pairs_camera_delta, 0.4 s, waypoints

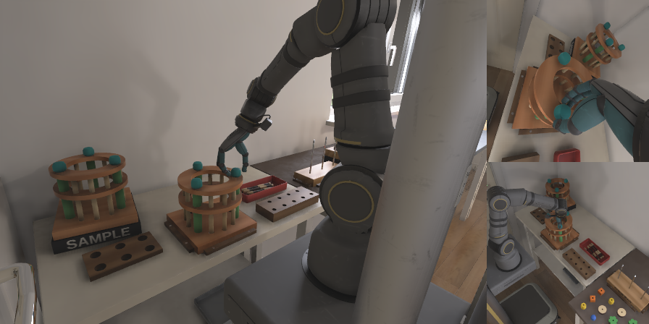R -20 22 730, 19 92 35, -98 20 2, 30, tips 12 18 104, 20 60 105, 6 61 105. Base. Camera 442, 3 -94 -34

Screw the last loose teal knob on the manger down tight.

position x=+1 y=+0 z=+0 rotation rx=+1.8 ry=-59.5 rz=-21.6 grip=+1 thumb thumb_x=+1 thumb_y=+0 thumb_z=+0 index index_x=+0 index_y=-1 index_z=+0 middle middle_x=+0 middle_y=+0 middle_z=+0 | base forward=+0 left=+0 turn_left=+0.0
